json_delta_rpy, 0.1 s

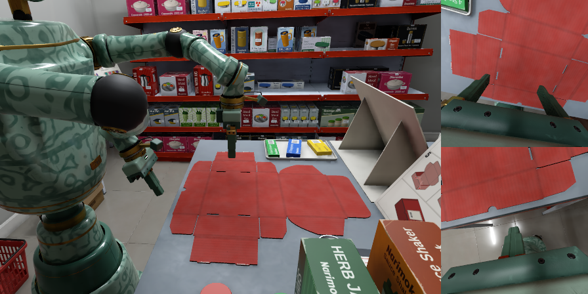R 336 -34 873, 40 -3 -91, -5 -100 0, 0. L 550 54 973, -1 0 -100, -3 -100 0, 100. Base. Camera 561 -674 1301, -6 91 -41, 100 5 -3

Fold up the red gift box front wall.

{"right": {"position": {"x": 0.1, "y": 0.6, "z": -0.7}, "rotation": {"roll": 0.1, "pitch": -0.2, "yaw": 0.0}}, "left": {"position": {"x": 8.6, "y": -2.7, "z": -19.7}}}
